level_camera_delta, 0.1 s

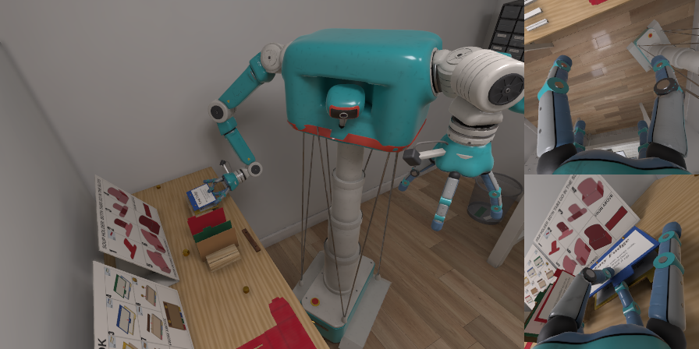R -305 778 964, -88 16 -44, 15 99 6, 0, tips 0 -4 122, 85 0 118, 0 5 122, -79 0 120. L 291 379 396, 0 100 0, -80 0 59, 126, tips 0 73 123, 73 0 123, 0 -73 123, -73 0 123. Base. Camera 851, -6 59 80, 99 11 0

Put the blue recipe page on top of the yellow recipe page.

R499501499t500524480i500500500m500465466r504500502 L500500500 B500500500
